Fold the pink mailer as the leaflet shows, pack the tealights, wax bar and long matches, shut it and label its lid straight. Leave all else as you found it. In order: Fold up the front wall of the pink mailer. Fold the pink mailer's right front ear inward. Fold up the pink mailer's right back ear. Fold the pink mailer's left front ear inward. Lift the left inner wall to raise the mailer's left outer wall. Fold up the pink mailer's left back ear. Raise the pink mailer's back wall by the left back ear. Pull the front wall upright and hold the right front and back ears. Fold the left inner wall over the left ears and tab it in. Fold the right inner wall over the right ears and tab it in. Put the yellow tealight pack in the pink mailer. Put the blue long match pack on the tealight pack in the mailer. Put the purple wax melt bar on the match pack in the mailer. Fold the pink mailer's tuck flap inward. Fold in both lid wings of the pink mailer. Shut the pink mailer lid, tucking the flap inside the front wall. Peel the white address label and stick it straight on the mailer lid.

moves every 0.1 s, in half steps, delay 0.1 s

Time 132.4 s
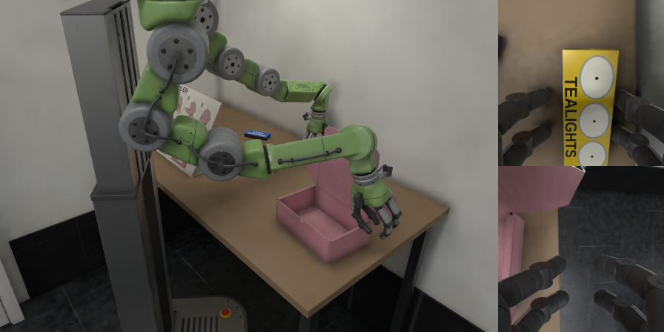C529 R584653448535594498561476425024t518480647i518520646m482520647r482480647e485598443 L573685619503600502586497551054t519535647i518465646m482465646r482536646e511596576

L502498500t500495500i500505500m500505500r500495500
Lt500495500i500505500m500505500r500495500
L502496500t500495500i500505500m500505500r500495500
L500496500t500495500i500505500m500505500r500495500
L500496500t500499500i500499500m500505500r500495500
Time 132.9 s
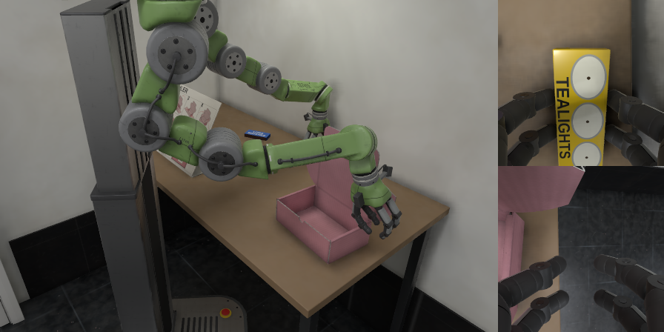C529 R584653448535594498561476425024t518480647i518520646m482520647r482480647e485598443 L574685620503600502586496551042t519528647i518471647m482471647r482529647e513595577

Lt500497499i500505499m500504499r500496499
L498490498t500493498i500510498m500509498r500491498
L498478498t500490497i500516496m500514496r500486496
L498456498i500514496
L498442498
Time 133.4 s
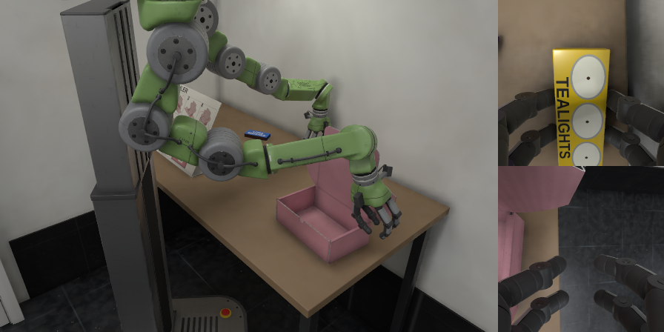C529 R584653448535594498561476425024t518480647i518520646m482520647r482480647e485598443 L574682620503600502586496551039t519527646i518472646m482473646r482528646e512595576

L498458498
hold
Li500513497
L498498498
hold
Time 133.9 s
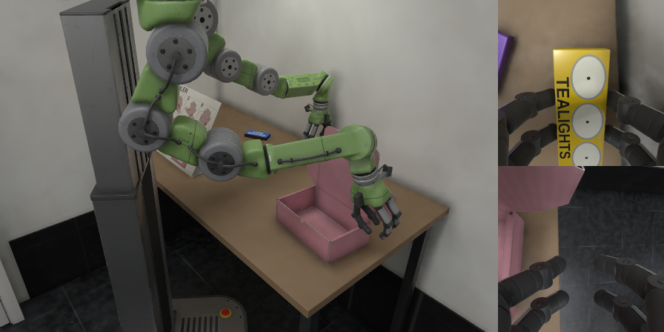C529 R584653448535594498561476425024t518480647i518520646m482520647r482480647e485598443 L574675620503600502586496551039t519527646i518472646m482473646r482528646e510595575

hold
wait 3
L498496498
hold
hold
L480494456
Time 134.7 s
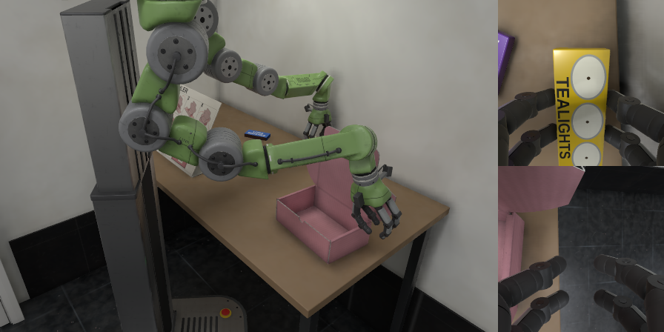C529 R584653448535594498561476425024t518480647i518520646m482520647r482480647e485598443 L574675620503600502586496551039t519527646i518472646m482473646r482528646e510595575

L462490415
L453490398
L453488398
L453492398
L455492400
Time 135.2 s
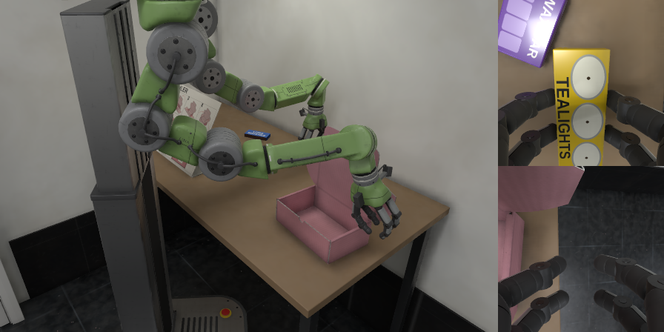C529 R584653447535594498561476425024t518480647i518520646m482520647r482480647e485598443 L565673600504600502586496551039t519527646i518472646m482473646r482528646e496606560

L457492401498498502500
L455492402
L453490400
L451488402500500500500
L445484406
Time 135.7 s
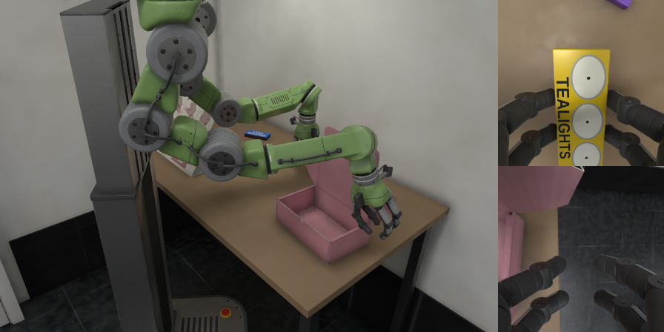C529 R584653448535594498561476425024t518480647i518520646m482520647r482480647e485598443 L554671574503600503585496552039t519527646i518472646m482473646r482528646e479612546

L440480411
L436476415
L436474415
L434474418498498502500
L438474415
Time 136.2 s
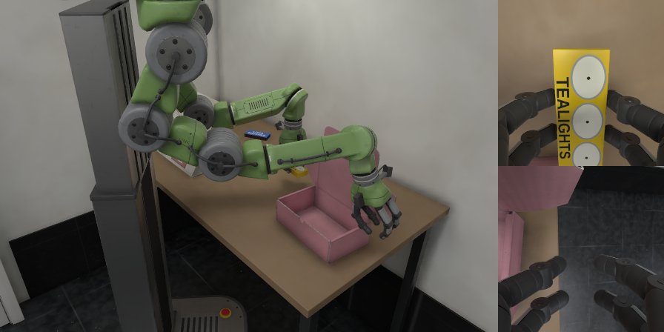C529 R584653447535594498561476425024t518480647i518520646m482520647r482480647e485598443 L538665550504600503585495552039t519527646i518472646m482473646r482528646e459612540

L454476410
L475478404498500500500
L503482399
L527484399
L541488402
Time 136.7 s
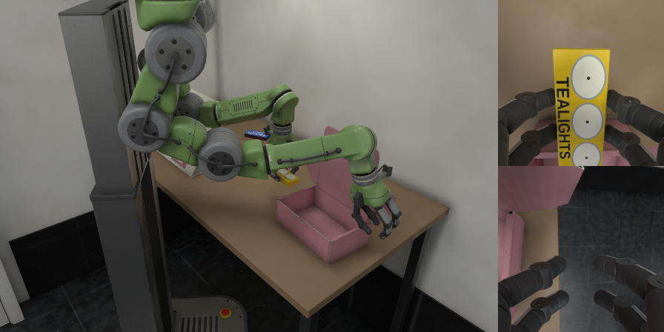C529 R584653447535594498561476425024t518480647i518520646m482520647r482480647e485598443 L529659525504600503585495553039t519527646i518472646m482473646r482528646e454611542

L550492405498498500500
L558500410
L565508418
L564524426
L559542437
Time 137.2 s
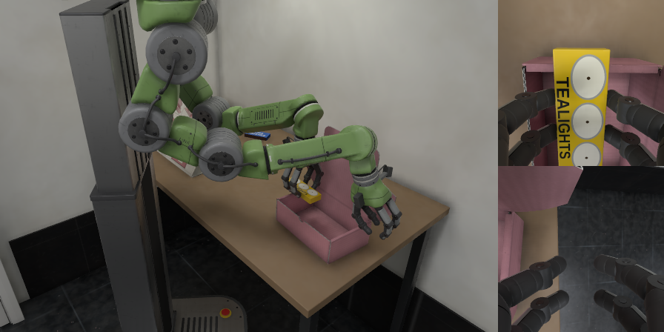C529 R584653447535594498561476425024t518480647i518520646m482520647r482480647e485598443 L544659500503600503584496554039t519527646i518472646m482473646r482527646e475611533

L539568460
L516588482
L502586496
L498570500
L498544502
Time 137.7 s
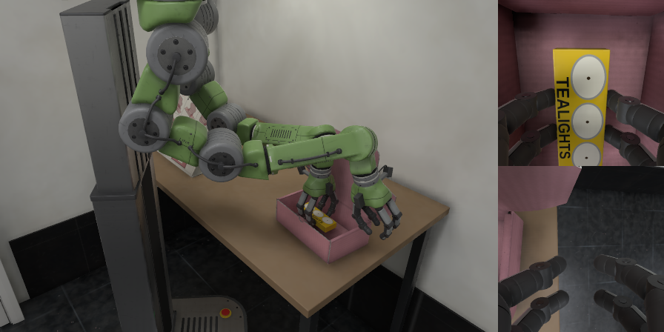C529 R584654447535594498561476425024t518480647i518520646m482520647r482480647e485598443 L553677491502600503584496553039t519527646i518472646m482473646r482527646e484615527

L498522502t500494499i500510498m500510498r500490498
Lt500498499i500503499m500503499r500497499
L498500500t500501500i500499500m500499500r500501500
Lt500501500i500499500m500499500r500501500
Lt500502500i500498500m500498500r500502500
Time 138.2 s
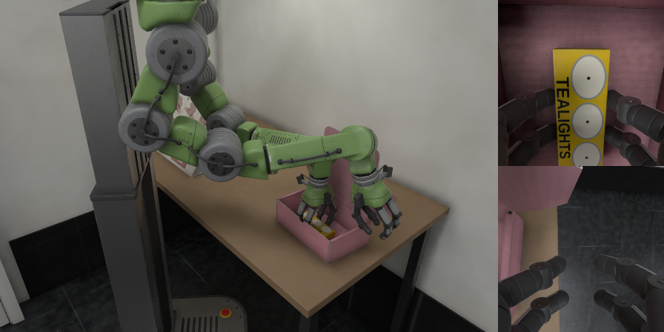C529 R584653447535594498561476425024t518480647i518520646m482520647r482480647e485598443 L553684491503600503584496554042t519528646i518471646m482471646r482529646e483616527

Lt500502500i500498500m500498500r500502500
Lt500506500i500495500m500495500r500505500
Lm500495500
hold
Lr500502500
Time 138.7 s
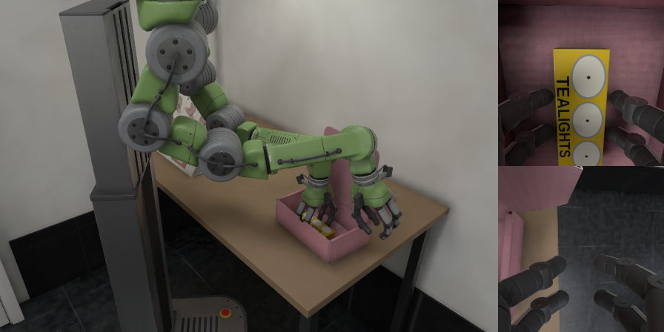C529 R584653447535594498561476425024t518480647i518520646m482520647r482480647e485598443 L553684491503600502584496553052t519534646i518466646m482467646r482533646e483616527

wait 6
L498500502
hold
L498500502
hold
hold
L498456502
L498412502t500503500i500497500m500497500r500503500
L494394505t500508500i500492500m500492500r500508500
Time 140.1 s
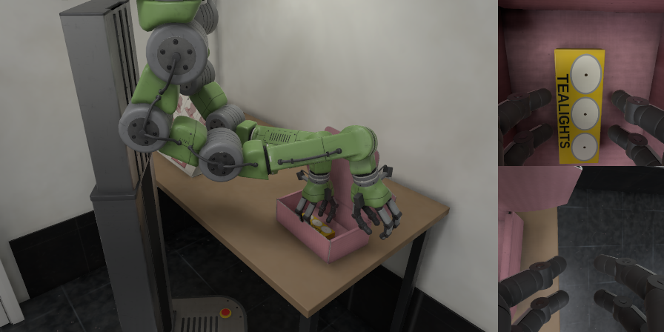C529 R584653447535594498561476425024t518480647i518520646m482520647r482480647e485598443 L553677491504600502584496554053t519535646i518465646m482465646r482535646e483616527

L485398511i500492500m500492500r500508500
L459424534500496502500
L435454558500492502500
L422474569500490502500
L416480574500490502500
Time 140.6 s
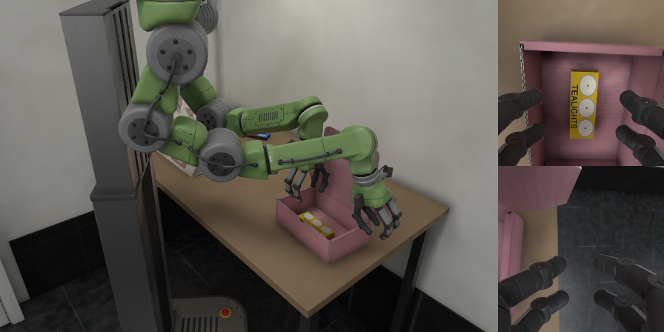C529 R584654447535594499561476425024t518480647i518520646m482520647r482480647e485598443 L543658500504600502582496557069t519542646i518458646m482458646r482543646e476612532

L418484576500492502500
L425484579502492502500
L448484587502490502500
L477486596500490502500
L507488602500490504500
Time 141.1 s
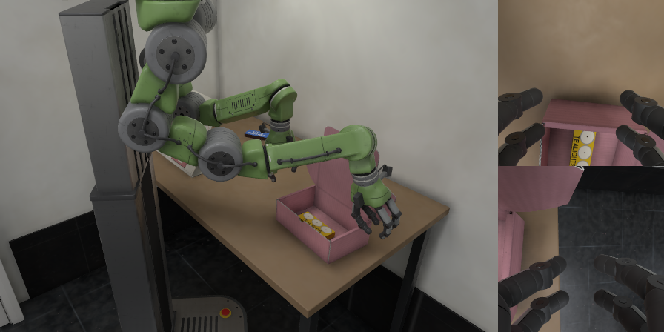C529 R584653447535594498561476425024t518480647i518520646m482520647r482480647e485598443 L526653522503600501577497564069t519543646i518457646m482457646r482543646e453611542

L529488602502490502500
L539488601502492502500
L539490601502492500500
L539490601502492500500
L537488601502492500500
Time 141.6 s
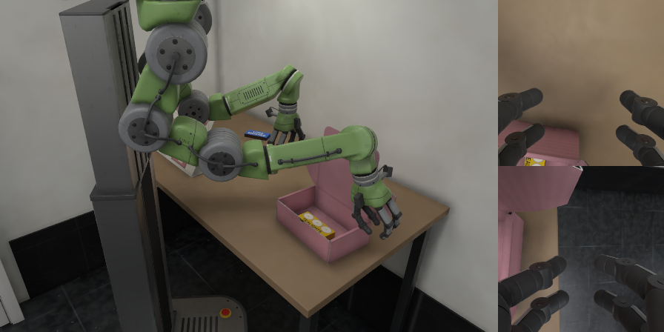C529 R584653447535594498561476425024t518480647i518520646m482520647r482480647e485598443 L534650549502600501572498570069t519543646i518457646m482457646r482543646e458608539

L535486603502490500500
L531488604502490500500
L515492605502492500500
L498494609502492500500
L477496606502490500500
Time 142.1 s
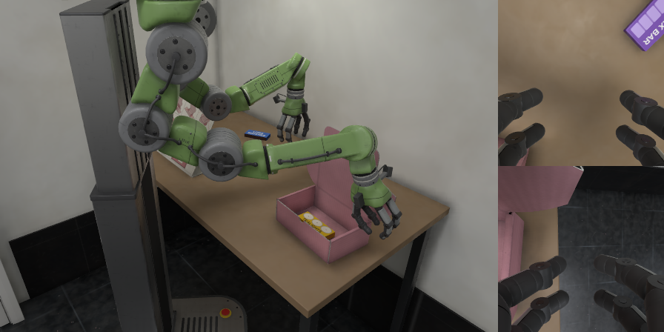C529 R584653447535594498561476425024t518480647i518520646m482520647r482480647e485598443 L542648577501600501566499575069t519543646i518457646m482457646r482543646e473605545

L465498604502490500500
L459500602502492500500
L459500600500492500500
L459500602500492500500
L461498602502492500500
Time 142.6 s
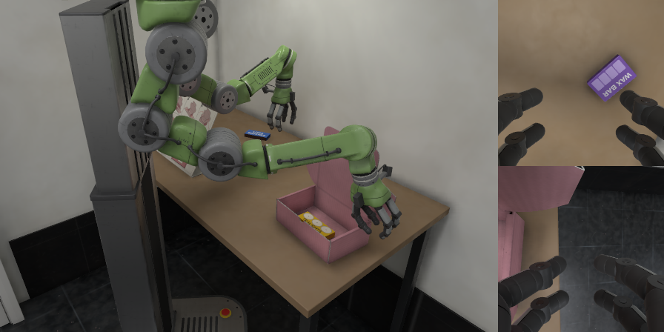C529 R584653447535594498561476425024t518480647i518520646m482520647r482480647e485598443 L533648606501600500559499581069t519543646i518457646m482457646r482543646e477604554

L461498600502490502500
L459500600502490502500
L459500600502492500500
L461498600502492500500
L461502600502492500500
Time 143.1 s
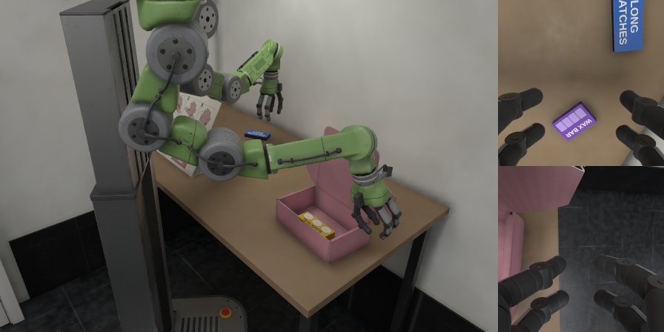C529 R584653448535594498561476425024t518480647i518520646m482520647r482480647e485598443 L522648634501600500552500585069t519543646i518457646m482457646r482543646e480601568

L461512598502490500500
L465538585502490500500
L472564569502490500500
L476584550502490500500
L481586538502492500500
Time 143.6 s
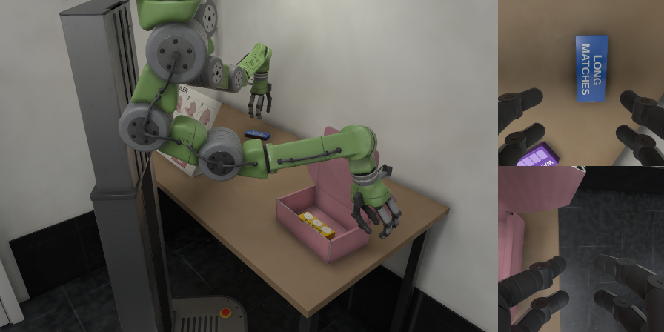C529 R584653448535594498561476425024t518480647i518520646m482520647r482480647e485598443 L513659657500600499544500590069t519543646i518457646m482457646r482543646e482598586

L490556519
hold
L498500496
hold
hold
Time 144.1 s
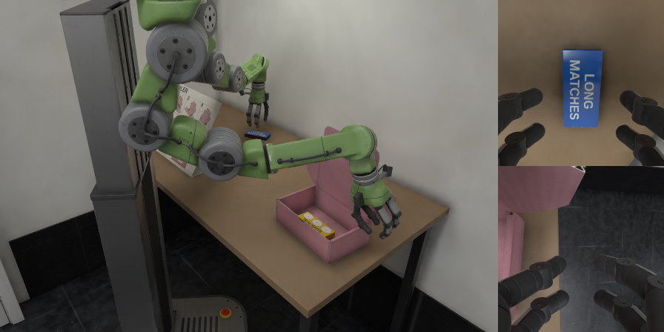C529 R584653448535594498561476425024t518480647i518520646m482520647r482480647e485598442 L512669661500600500542500591069t519543646i518457646m482457646r482543646e482599590

hold
L500500498
hold
hold
hold
L496524498
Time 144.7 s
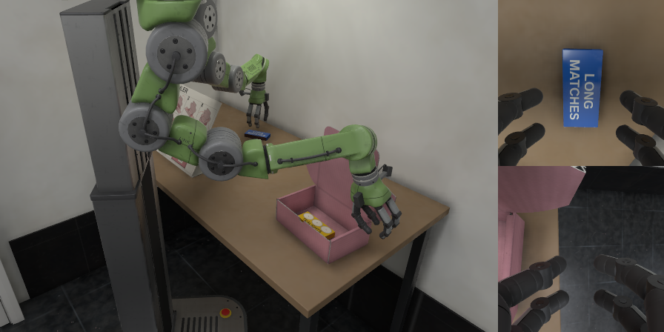C529 R584653448535594498561476425024t518480647i518520646m482520647r482480647e485598443 L512669661500600500542500591069t519543646i518457646m482457646r482543646e482599590

L492550499500498502500
L492560499
L496558500t500497500i500503500m500503500r500497500
L498544498t500495500i500505500m500505500r500495500
L500524498t500495500i500505500m500505500r500495500
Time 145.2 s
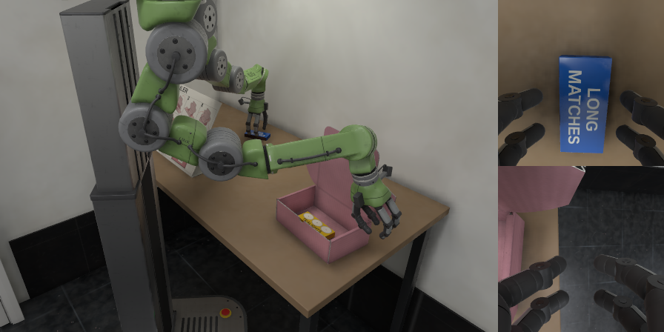C529 R584653448535594498561476425024t518480647i518520646m482520647r482480647e485598443 L511681661499600500541501591069t519542646i518458646m482458646r482542646e482600592

L500508498t500495500i500505500m500505500r500495500
Lt500495500i500505500m500505500r500495500
L498498498t500495500i500505500m500505500r500495500
Lt500495500i500505500m500505500r500495500
L498498498t500495500i500505500m500505500r500495500
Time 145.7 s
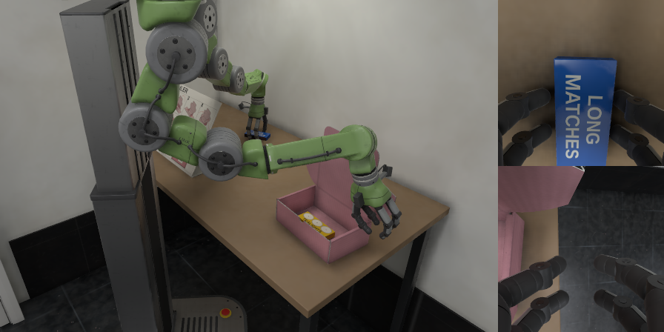C529 R584653448535594498561476425024t518480647i518520646m482520647r482480647e485598443 L511685661499600500541500591053t519534647i518465646m482465646r482535646e483600592

Lt500495500i500505500m500505500r500495500
Lt499500500i500500501m500505500r500495500
L498496498t500497499i500504499m500504499r500496499
L498490498t500494498i500510498m500509498r500491498
L498480498t500490497i500515496m500514496r500486496
L498458498t500490498m500514497r500487497
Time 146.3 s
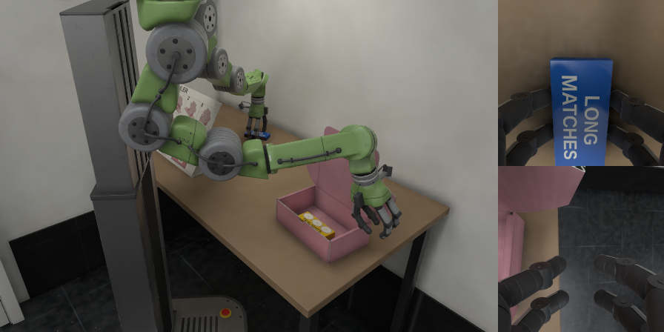C529 R584653448535594498561476425024t518480647i518520646m482520647r482480647e485598443 L511684661499600500541500591046t518531646i518468647m482469647r482531646e483600592

L500444498t500491498
L498458496
L498484496
hold
hold
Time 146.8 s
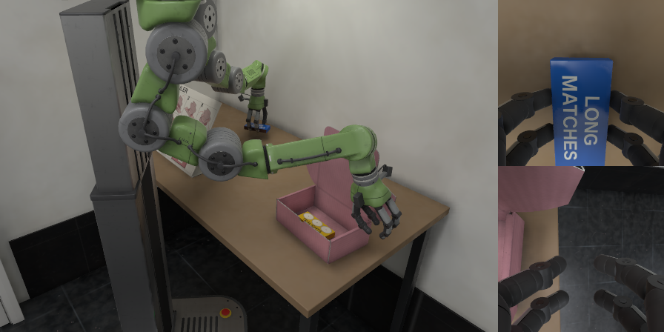C529 R584653448535594498561476425024t518480647i518520646m482520647r482480647e485598443 L511675661499600500541500591045t518530646i518469646m482470646r482530646e482600590

L519460506500504500500
L539420513500506500500
L548402516500508500500
L547408508500508500500
L549418488500508498500
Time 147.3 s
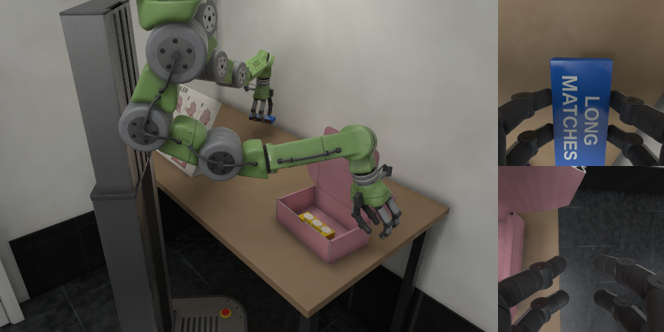C529 R584653448535594498561476425024t518480647i518520646m482520647r482480647e485598443 L518662663499600500545500589045t518530646i518469646m482470646r482530646e486594593

L547436462500510500500
L536466431500510500500
L528494405498508500500
L523510394498506500500e490532431
Re502496500 L521512396500508500500e488528429
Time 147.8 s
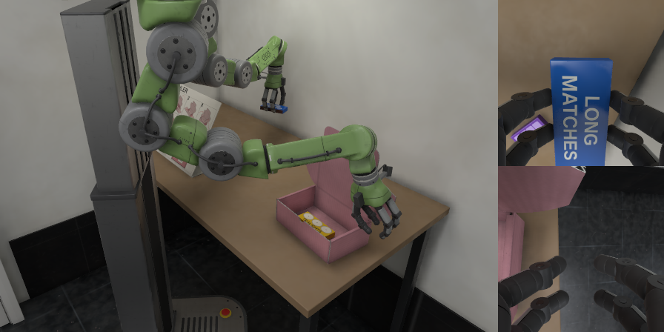C529 R584653448535594498561476425024t518480647i518520646m482520647r482480647e485599443 L529649650500600501552500585045t518530646i518469646m482470646r482530646e489594585

L521512398498508500500
L521514396498508500500
L523512398498508500500
L521512398498506500500
L521510398498506500500
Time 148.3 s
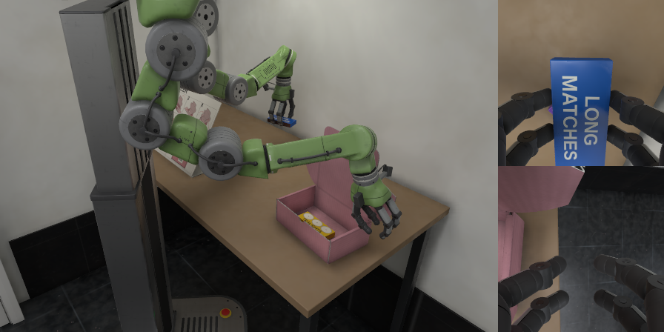C529 R584653448535594498561476425024t518480647i518520646m482520647r482480647e485598443 L536653622500600501558500581045t518530646i518469646m482470646r482530646e484602565

L521510398498508500500
L523510398498508500500
L523510400500508498500
L523512400500508498500
L521512398498508500500
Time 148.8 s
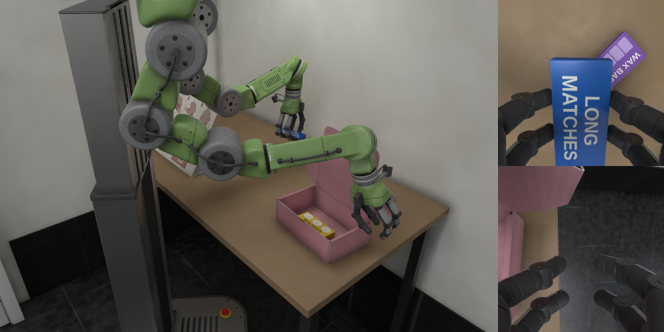C529 R584653448535594498561476425024t518480647i518520646m482520647r482480647e485598443 L542656594500600501564499577045t518530646i518469646m482470646r482530646e479607552

L519510398498506500500
L513510398498506500500
L495506400498508500500
L473502402498508498500
L456498408498508498500
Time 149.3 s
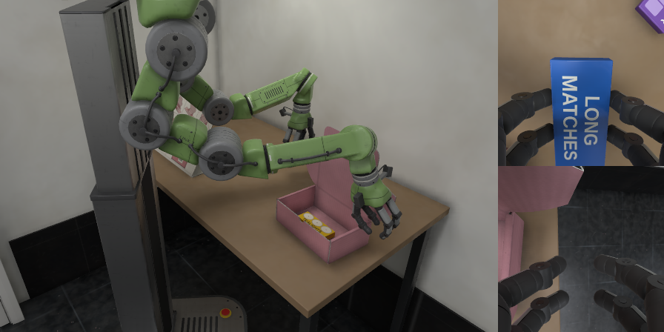C529 R584653447535594498561476425024t518480647i518520646m482520647r482480647e485598443 L546659567499600501569500572045t518530646i518469646m482470646r482530646e474609544

L444496411498508500500
L440496413498508500500
L440498415498508500500
L444498413498508500500
L454498410498508502500
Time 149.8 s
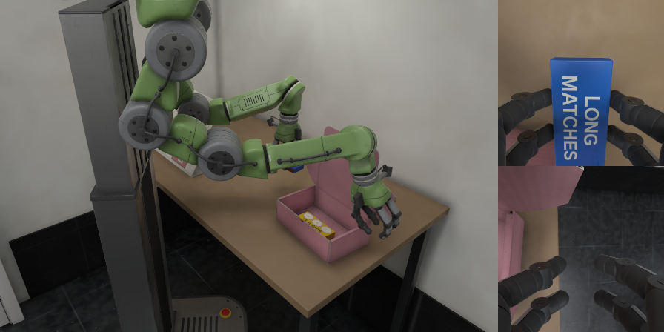C529 R584653447535594498561476425024t518480647i518520646m482520647r482480647e485598443 L532658542500600501574499567045t518530646i518469646m482470646r482530646e456611540

L486500409498508502500
L518502408498508500500
L546504412498508500500
L563506416498508500500
L569504420498506500500
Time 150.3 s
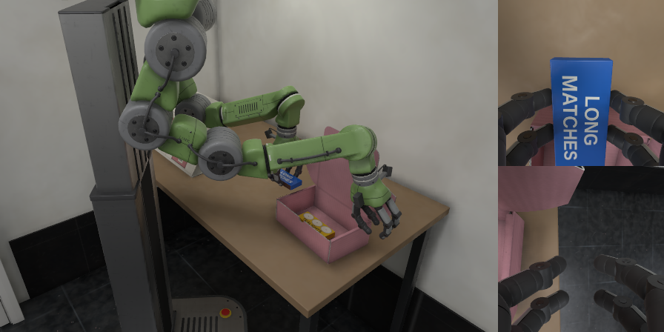C529 R584653447535594498561476425024t518480647i518520646m482520647r482480647e485598443 L531659517500600501579499561045t518530646i518469646m482470646r482530646e460612540

L569504420498506500500
L567506422498508498500
L564514426498508498500
L547544446498506498500
L531572467
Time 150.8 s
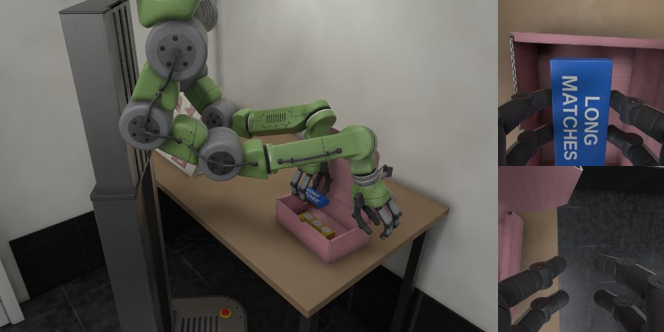C529 R584653447535594498561476425024t518480647i518520646m482520647r482480647e485598443 L549662495499600501583500555045t518530646i518469646m482470646r482530646e482611529

L515576487
L504564498
L500542504
L500520504t500493499i499510498m499510498r499491498
Lt500498500i500503500m500503500r500497500
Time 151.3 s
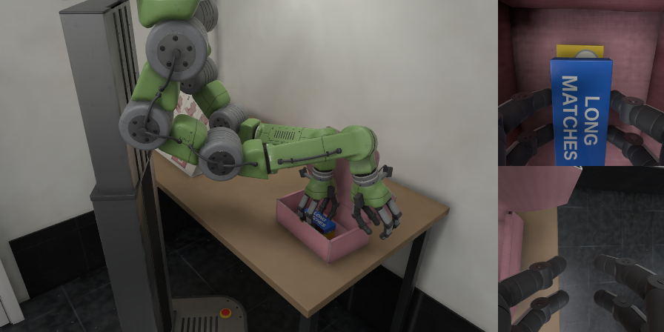C529 R584653447535594498561476425024t518480647i518520646m482520647r482480647e485598443 L554679491499600501584500554045t518530646i518469646m482470646r482530646e486614527

Lt500501500i500499500m500499500r500501500
Lt500501500i500499500m500499500r500501500
L498500500t500502500i500498500m500498500r500502500
Lt500502500i500498500m500498500r500502500
Lt500506500i500495500m500495500r500505500
Lm500495500
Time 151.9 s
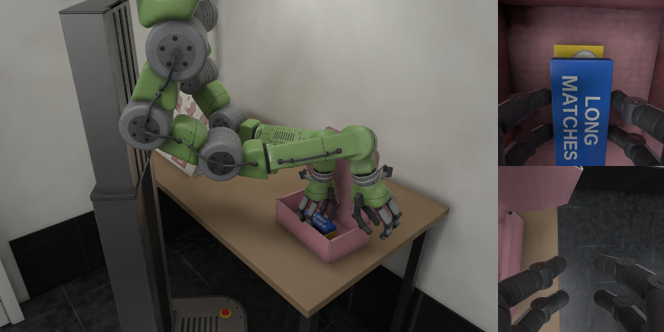C529 R584653447535594498561476425024t518480647i518520646m482520647r482480647e485598443 L554680491500600500584500554051t518533646i518466646m482467646r482533646e485614527

Lr500504500
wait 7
L498498502
hold
hold
L498456502
L496414502t500503500i500497500m500497500r500503500
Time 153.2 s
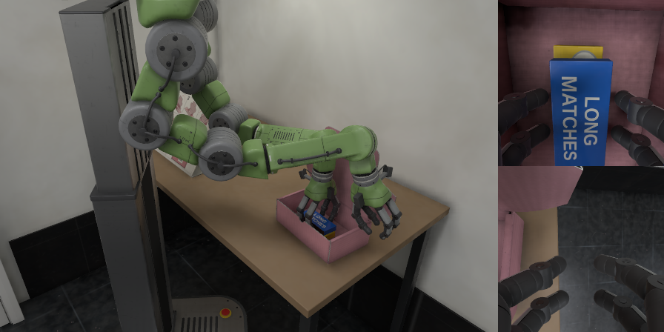C529 R584653447535594498561476425024t518480647i518520646m482520647r482480647e485598443 L554680491500600500584500554059t518538646i518463646m482462646r482538646e485614527

L487406509500502500500t500508500i500491500m500492500r500508500
L470420521500504502500i500492500m500492500r500508500
L447450539500506502500
L431482554500508500500
L428498571502508502500
